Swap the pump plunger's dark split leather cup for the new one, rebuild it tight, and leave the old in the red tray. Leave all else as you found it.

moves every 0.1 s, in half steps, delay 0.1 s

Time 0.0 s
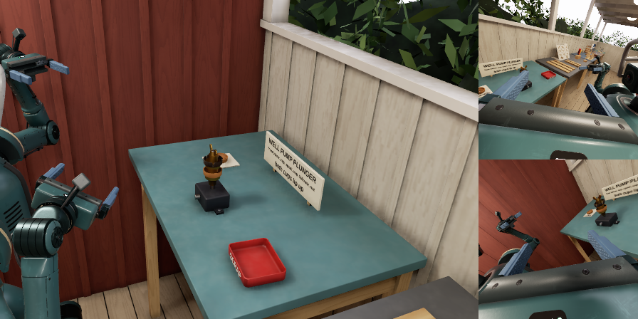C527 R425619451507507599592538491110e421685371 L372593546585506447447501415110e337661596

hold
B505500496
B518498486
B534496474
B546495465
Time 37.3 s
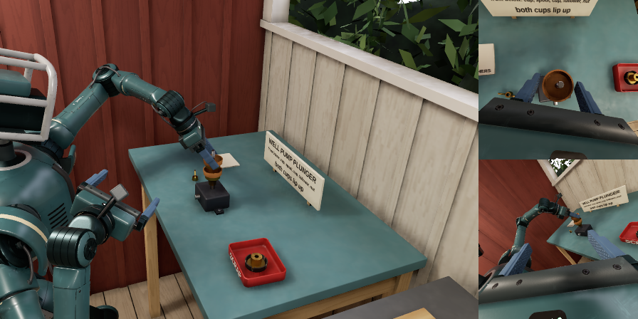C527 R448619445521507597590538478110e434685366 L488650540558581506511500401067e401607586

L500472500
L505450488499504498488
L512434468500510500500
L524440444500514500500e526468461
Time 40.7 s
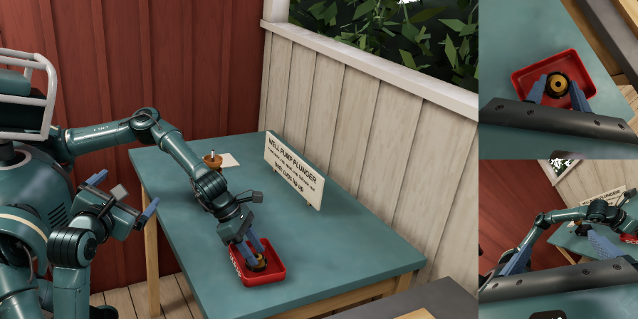C527 R448619445521507597590538478110e433685366 L520679467557580480468500405044e441622533

L500500500500500500478
hold
hold
hold
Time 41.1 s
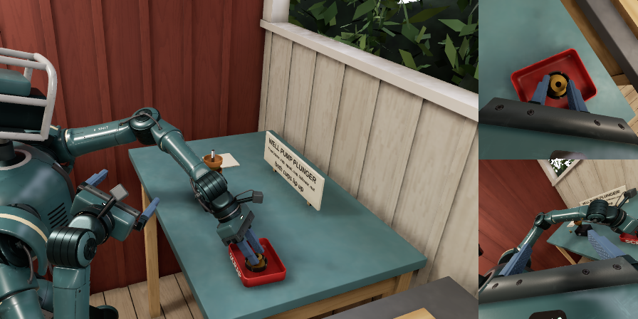C527 R448619445521507597590538478110e433685366 L520679467557580480468500405029e441622533

hold
L500500500500500500492
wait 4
L500482500500500500490
L499462503
L494440515502496499500
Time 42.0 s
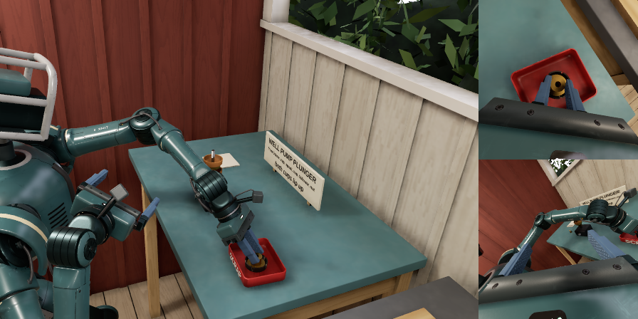C527 R448619445521507597590538478110e433685366 L520678467557580480468500405027e440621533

L487428530502490499500
L478426551500486500500
L471432568500486500500
L466438580500486500500
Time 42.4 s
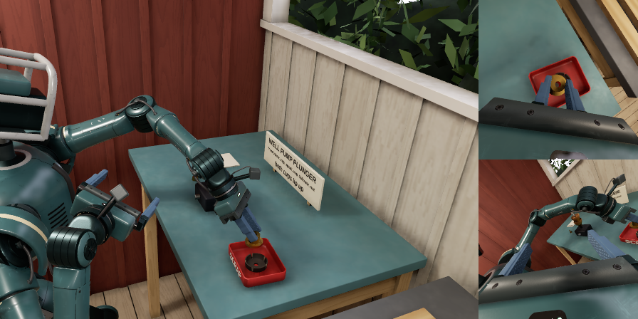C527 R448619445521507598590538478110e433685366 L517663473558580485474500403027e437613538

L465442583500486500500
L464444584500488500500
L462448585501490502500
L463450586501488502500e449472562
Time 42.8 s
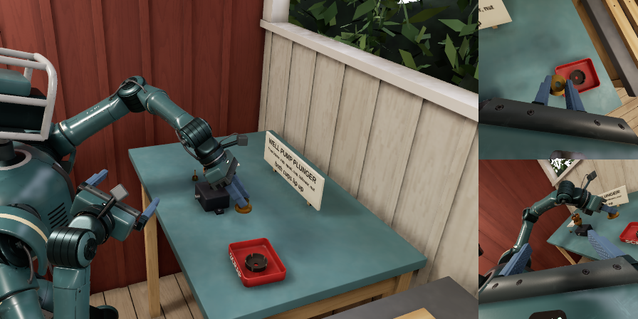C527 R448619445521507598590538478110e433685366 L510650491559580490484500401027e428605553

L463452586500488500500e446476559
L461456587500488500500e446484559
L460458590500488500500e445490557
L460460590500488500500
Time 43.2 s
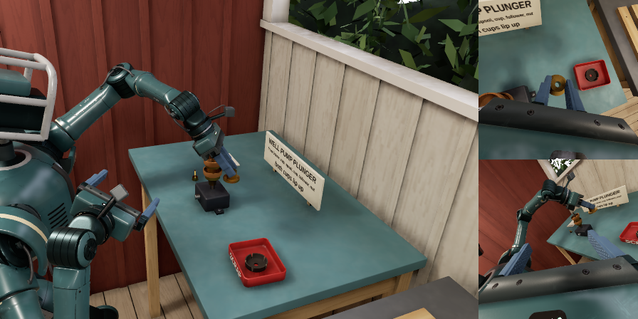C527 R448619445521507598590538478110e433685366 L501640510560580495493500400027e417600567

L460464590500486500500
L460470590501484502500
L464480584501484502500
L473498560500486500500
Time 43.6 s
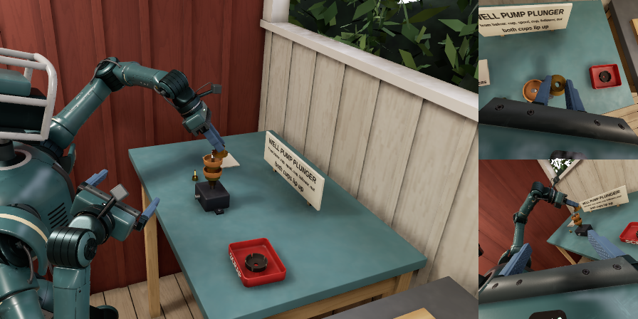C527 R448619445521507598590538478110e433685366 L492632530560580501503500400027e404600579

L483512536500490500500
L493512517
L498504508
hold
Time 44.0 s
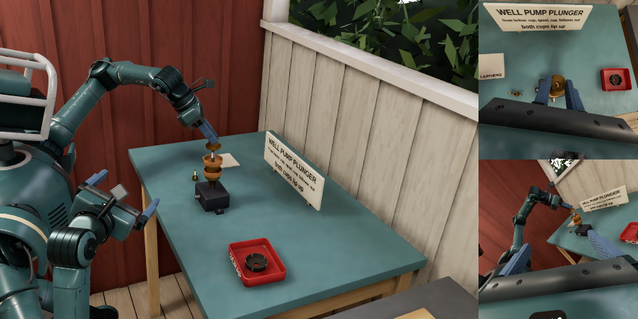C527 R448619445521507598590538478110e433685366 L488633540559580506510500401027e399602584

hold
hold
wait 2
L501506497
L501514497e499496498
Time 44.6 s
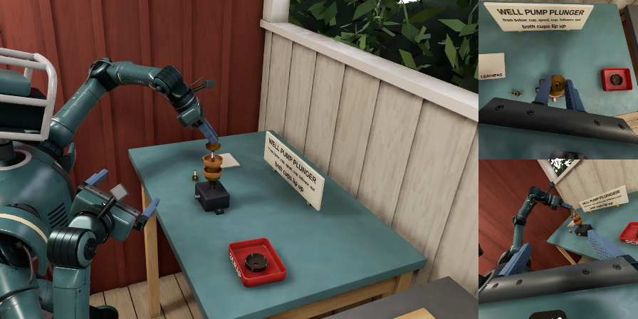C527 R448619445521507597590538478110e433685366 L488633540559580506510500401027e399602584

L501520497
L499520498
L500532500
L500540500
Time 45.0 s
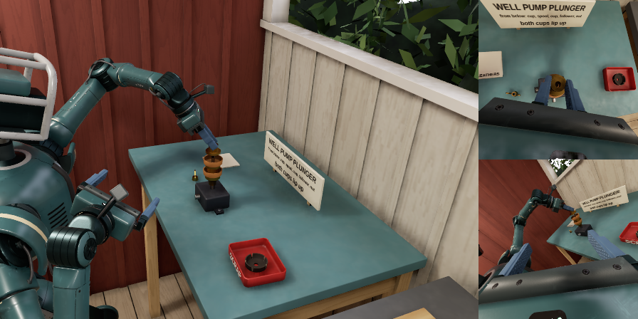C527 R448619445521507597590538478110e433685366 L488638539559580506510500401027e399602584

L500538500
L500530500
L500518500
hold
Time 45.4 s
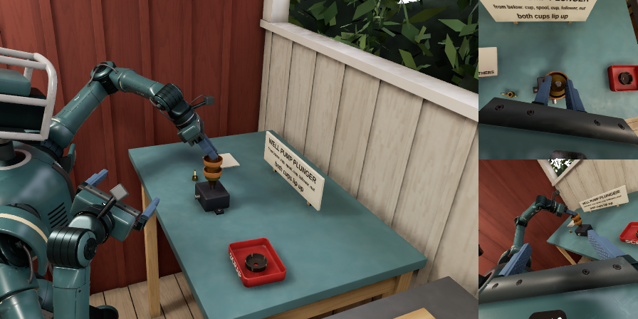C527 R448619445521507597590538478110e433685366 L488646539559580506510500401027e400605586

hold
L500502500500500500511
hold
hold
hold
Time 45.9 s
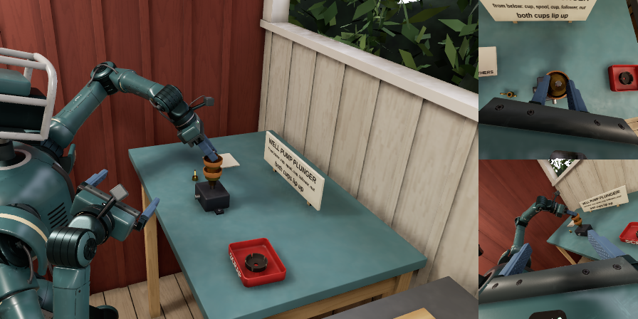C527 R448619445521507597590538478110e433685366 L488646539560580506510499401037e400606586

L500488500
L500470500
L496456505500498504540
L490448515500498516540
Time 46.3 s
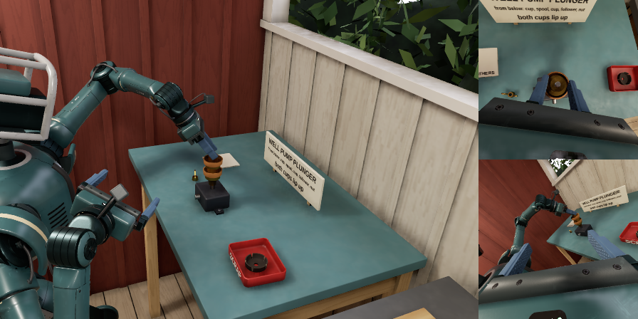C527 R448619445521507597590538478110e433685366 L488643539560580506510499401038e399605586

L483458532498500526537
L473482551497502531500
L465512569496500534500e486508512
L460538581496500534500
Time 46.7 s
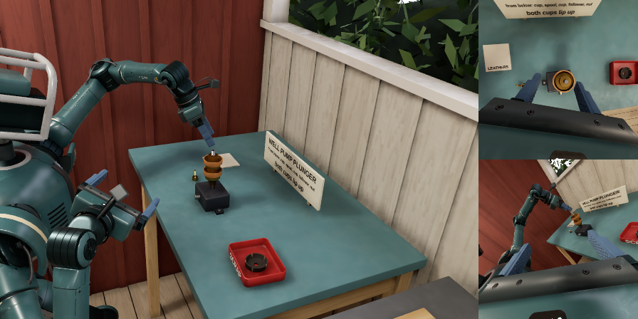C527 R448619445521507597590538478110e433685366 L484635546545589505510500401071e399603585

L462556580498500533500
L464572572497500531500
L469582560497500529500
L475590550498500526500
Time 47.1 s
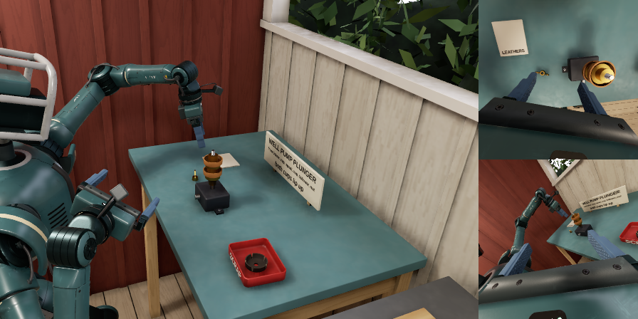C527 R448619445521507597590538478110e433685366 L476647563521598502510499401081e396609590

L480594538499500523500
L485596526497500520500e509528509
L491582516498498513500
L497558506
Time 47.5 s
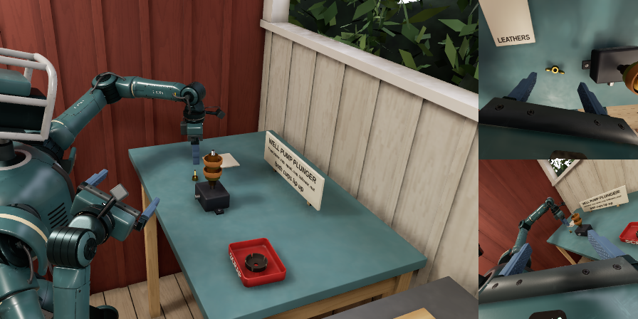C527 R448619445521507597590538478110e433685366 L471667572503600500510499401081e397617593

L499534503501500502500
L500516500
L500506500
hold
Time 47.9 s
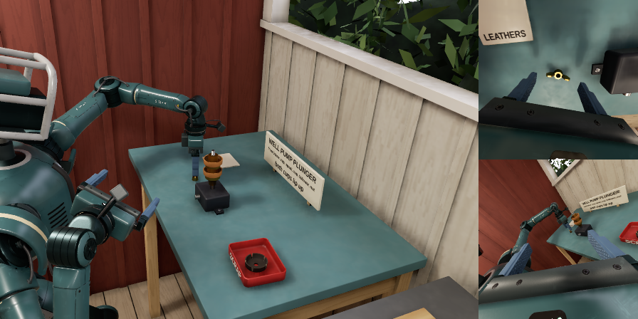C527 R448619445521507597590538478110e433685366 L470676573501600500511500401081e398619594

hold
hold
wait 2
L500516500500500500489
L500534500
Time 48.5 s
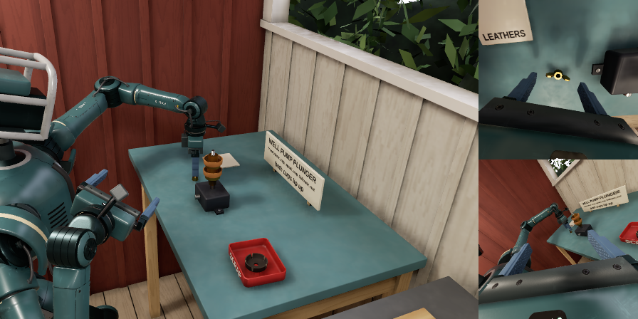C527 R448619445521507597590538478110e433685366 L470677573501600500511500401080e398620594

L501542502
L500536500
L500522500
hold
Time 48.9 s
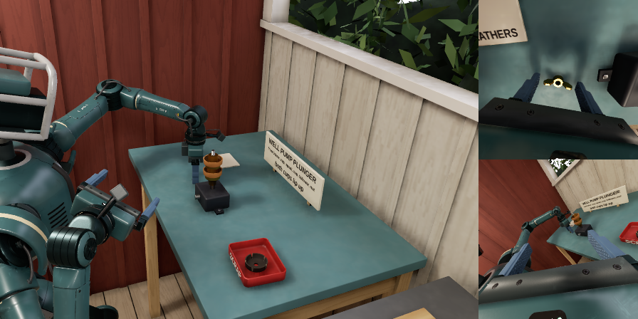C527 R448619445521507597590538478110e433685366 L470685573500600500511500401070e398622594

L500500500
L500500500500498500460
L500500500500498500460
L500500500500500500460
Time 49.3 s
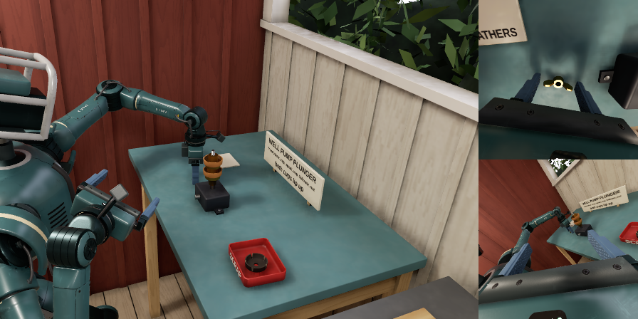C527 R448619445521507597590538478110e433685366 L470685573500600500512500401063e398623594

L500500500500500500460
L500500500500500500490
L500500500500500500490
L500500500500500500490
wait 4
L500482500
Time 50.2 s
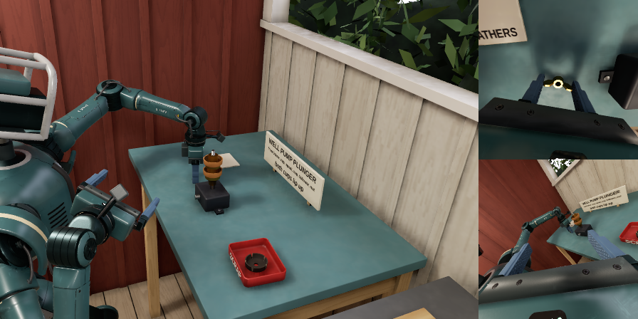C527 R448619445521507597590538478110e433685366 L470685573500600500512500401052e398623594

L501462497
L502438495500498500500
L502420492500496500500e500464487
L508408485500494500500
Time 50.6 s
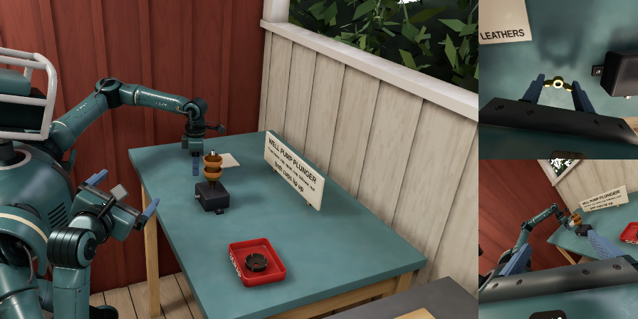C527 R448619445521507597590538478110e433685366 L470675573501600499513499401052e398620594

L512406475500492500500
L516410466500490500500
L521412459500490500500
L525418450500490500500
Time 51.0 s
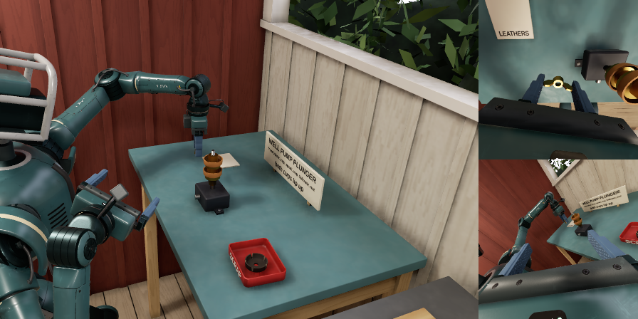C527 R448619445521507597590538478110e433685366 L473655567501600499519499402052e401612589

L527424444501488502500
L530432438500488500500
L533440432500488500500
L536452428500486500500
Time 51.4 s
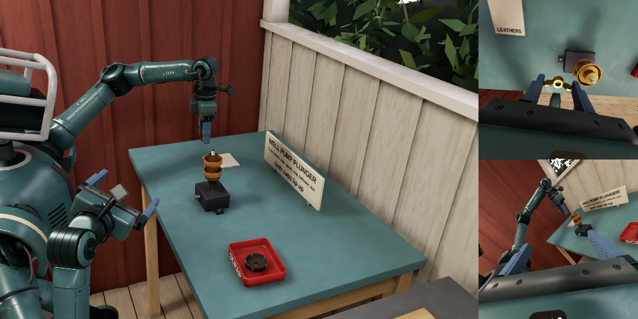C527 R448619445521507597590538478110e433685366 L480638554501600499528499404052e409604578

L534468429500484500500e537474434
L524492448500486500500
L514508472502490499500
L507510487500494500500
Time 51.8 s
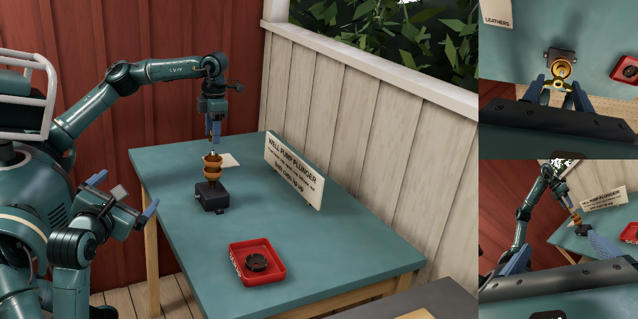C527 R448619445521507597590538478110e433685366 L486633541500600500538500407052e417599565

L503504494
L502502499499500498500
hold
hold
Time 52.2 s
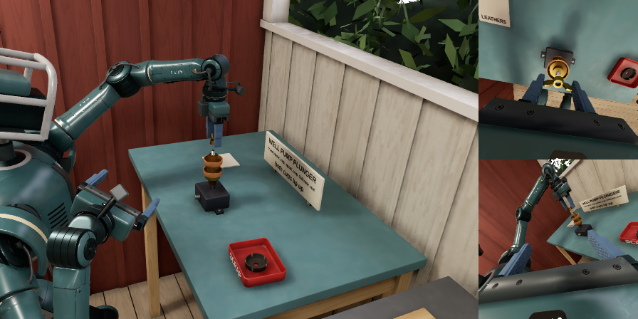C527 R448619445521507597590538478110e433685366 L487634540501600500539499408052e418599564

hold
hold
L498514501
L498526501
L500530500
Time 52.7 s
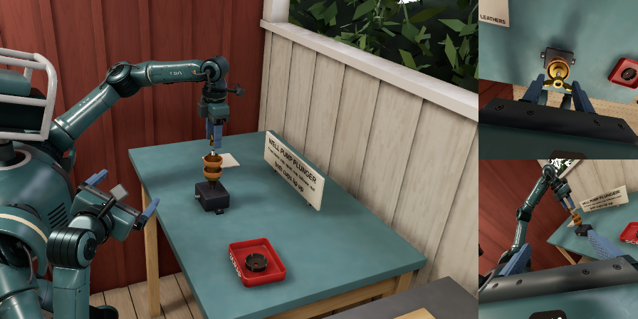C527 R448619445521507597590538478110e433685366 L487636540501600500539499408052e418599565

L500524500
L500520500
L500518500
L501512502
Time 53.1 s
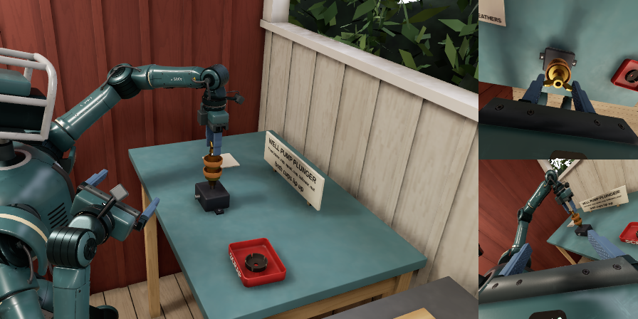C527 R448619445521507597590538478110e433685366 L487642540501600500539499408052e418601567

L500506500500506500500
L500506500500536500500
L500506500501570502500
L500506500501586502500
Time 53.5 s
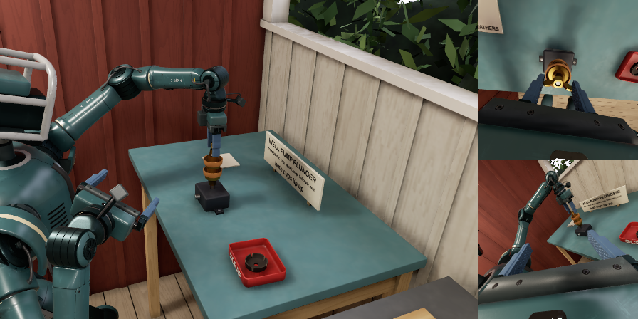C527 R448619445521507597590538478110e433685366 L487642540501600500522499402052e418602567

L500506500501590502500
L498506501501590502500
L498506501500582500500
L499506503500552500500
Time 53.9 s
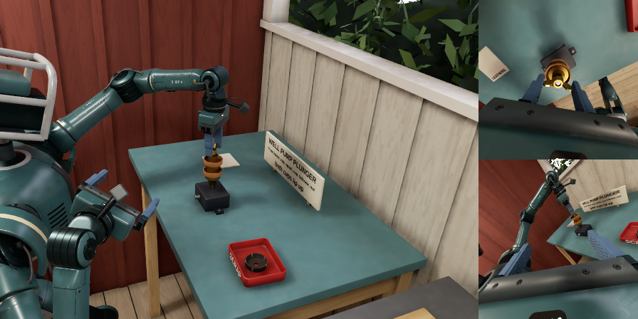C527 R448619445521507597590538478110e433685366 L487642540501600499458500409052e419605569

L501506502501520502500
hold
hold
L499506503500500500513
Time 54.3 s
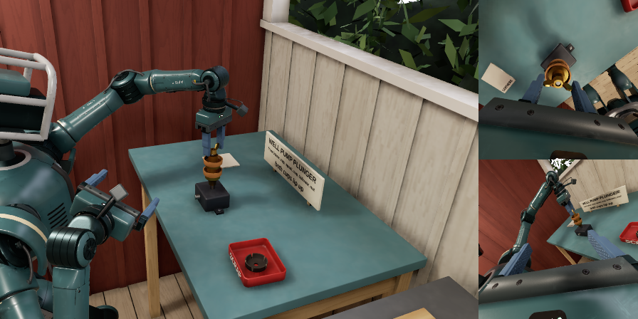C527 R448619445521507598590538478110e433685366 L487642540501600499444500417052e420606569

hold
hold
hold
L498498501
L485492510500504500500e487490509
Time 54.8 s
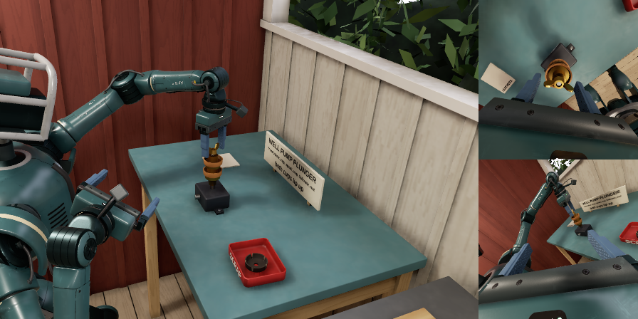C527 R448619445521507597590538478110e433685366 L487643540501600499444500417065e420606569

L476488522500506500500
L485490540500506500500
L505496552500506500500
L526500552500508500500
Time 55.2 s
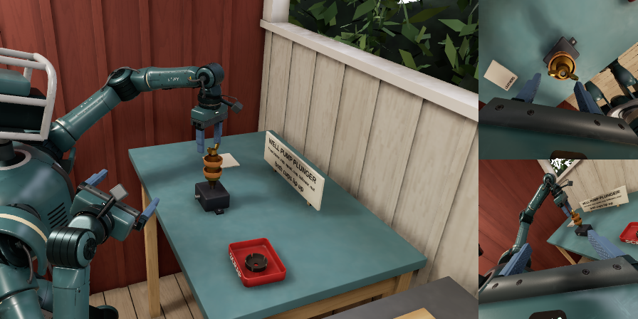C527 R448619445521507597590538478110e433685366 L483641545501600500441500419065e416605573

L538502541500508500500
L540502524501506502500
L539500504501506502500
L547500477500508500500
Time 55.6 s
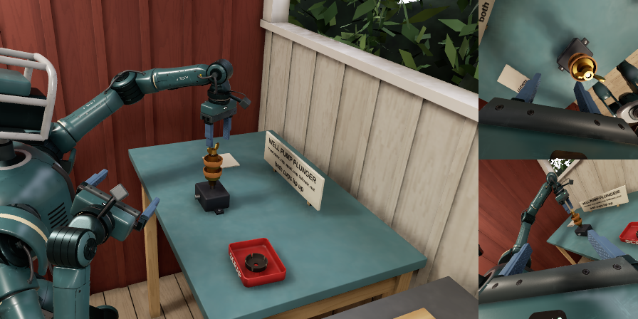C527 R448619445521507597590538478110e433685366 L490641554500600499437500422065e420607570

L554500457499508498500
L539502454501506497500
L514502458502506499500
L486500462500506500500
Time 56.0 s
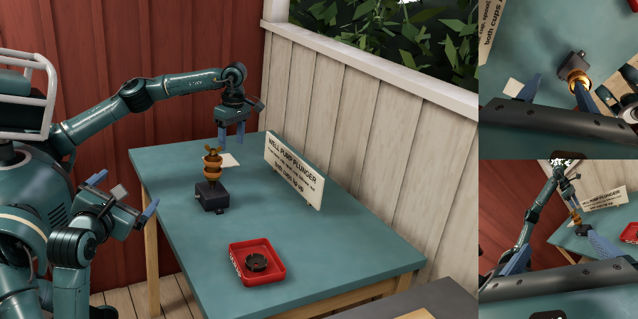C527 R448619445521507597590538478110e433685366 L500641547501600500433500426065e429609558

L469500460500506500500
L463500474500506500500
L463498495500508500500
L458500523498508501500
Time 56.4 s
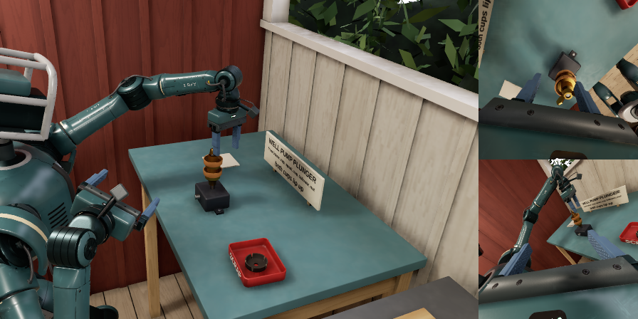C527 R448619445521507598590538478110e433685366 L495642540501600500429501430065e426607561

L455500543498506501500e456494553
L470498546500506500500e468496538
L494500540500506500500
L521502534498508501500
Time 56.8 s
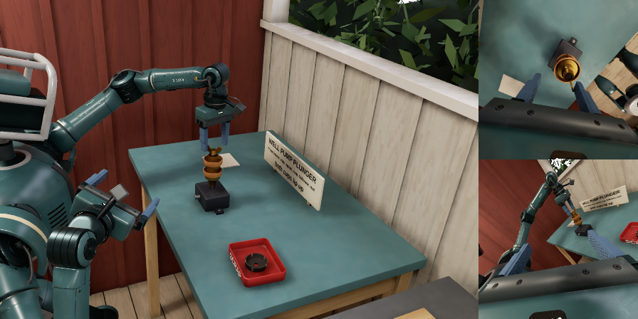C527 R448619445521507598590538478110e433685366 L487641546501600500425501433065e418606571

L538502532501508502500
L542500518500506500500
L540500499500506500500
L543500470500508500500
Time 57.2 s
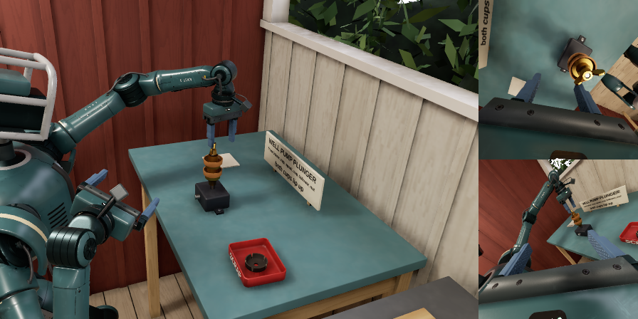C527 R448619445521507597590538478110e433685366 L493642553500600499422500438066e422608567

L544502447502508499500
L527502444502506499500
L504502457500506500500
L479500466499506498500
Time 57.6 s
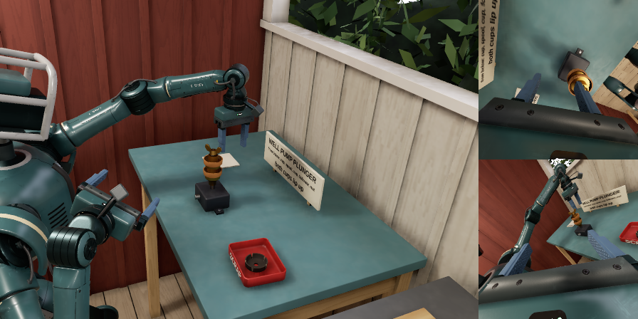C527 R448619445521507597590538478110e433685366 L501642544500600500418500442065e430609555

L462498468499506498500
L458498482500506500500
L462500502500508500500
L463500532500508500500
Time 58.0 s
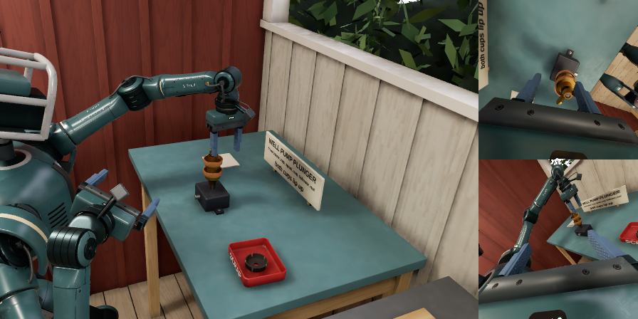C527 R448619445521507598590538478110e433685366 L495642538501600500416501446065e426608561

L465500553498506501500
L481500553499506503500
L504500541501506502500
L529500528500508500500
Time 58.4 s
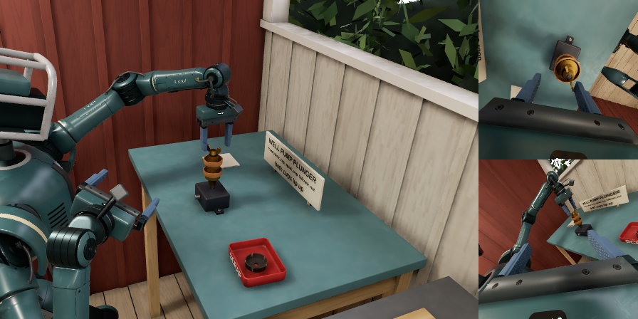C527 R448619445521507598590538478110e433685366 L488642546501600499413500451065e420608570

L544502522500508500500
L543502508500506500500
L538502491500506500500
L535500460502508499500
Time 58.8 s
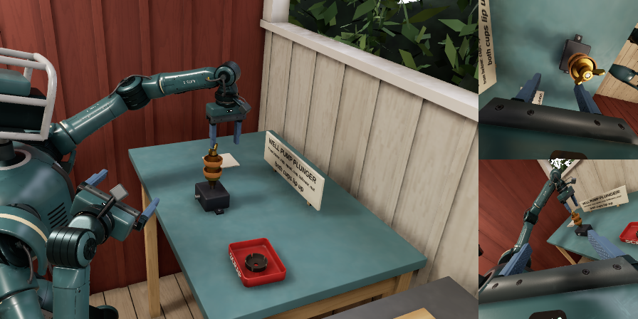C527 R448619445521507597590538478110e433685366 L495642551500600499410500456066e425610564

L533500439502508499500
L516500441500506500500
L495500457499506498500
L470500471499506498500e480486529
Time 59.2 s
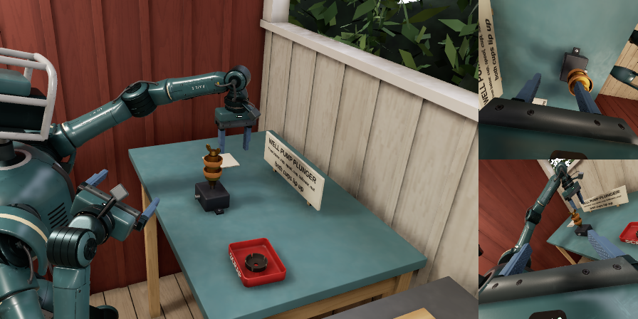C527 R448619445521507597590538478110e433685366 L501642541500600500408500461065e431610554

L456500478500506500500
L457500492500506500500
L464498508500508500500
L471500539500508500500
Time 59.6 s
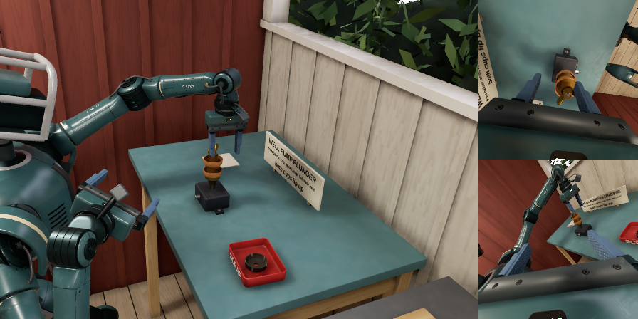C527 R448619445521507598590538478110e433685366 L494642536501600500406501465065e426608561

L477500558498506501500
L492500557499506503500
L512500539501508502500
L535502522500508500500
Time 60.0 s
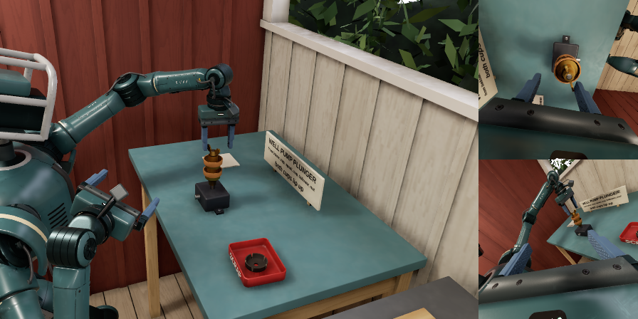C527 R448619445521507598590538478110e433685366 L489642546501600499404501470065e421609569

L548502513500506500500
L545502498502506499500
L535502481502506499500
L525500454500506500500
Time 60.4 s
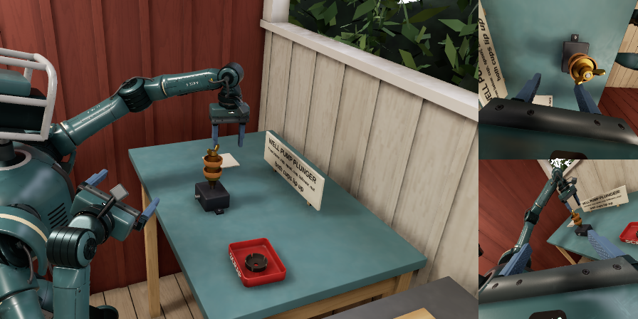C527 R448619445521507597590538478110e433685366 L498642549501600499403500476066e427610561

L517500436500508500500
L502500442500508500500
L486500458500506500500
L467500477499506498500
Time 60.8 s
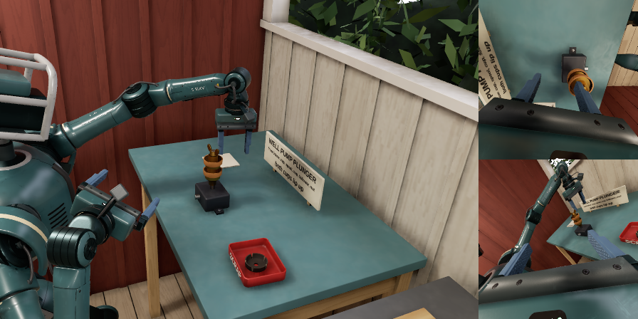C527 R448619445521507597590538478110e433685366 L501642538500600500402500481065e431610553

L453500489499506498500
L454500503500506500500
L466498516500508500500
L480498543500508500500e477496533
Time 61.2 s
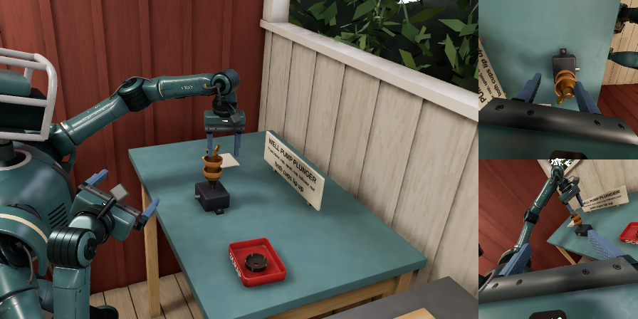C527 R448619445521507598590538478110e433685366 L493643535501600500401501486065e426609562

L489500559501506502484e480498529
L489502529
L489504488498502501471
L486504478
